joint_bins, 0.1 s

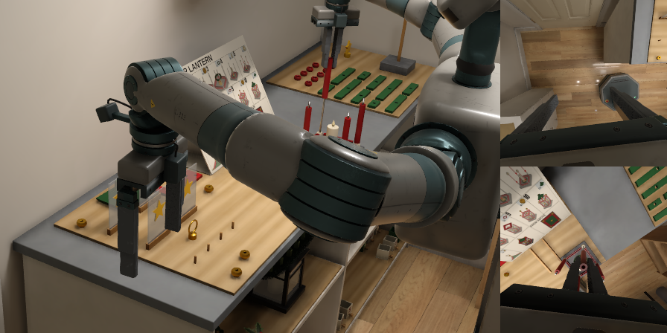R joints 90 77 -81 63 -94 97 -145, 514 -771 270, 1 -1 -100, -77 -64 0, 17. L joints -7 113 17 118 114 -88 32, 426 476 392, 0 0 -100, 0 -100 0, 128. Torso joints 787. Base. Camera -44 1377 1068, 30 -83 -47, -92 -38 8

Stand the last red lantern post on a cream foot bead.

122 128 127 128 130 121 128 24 128 128 128 128 128 128 128 255 128 128 128 128
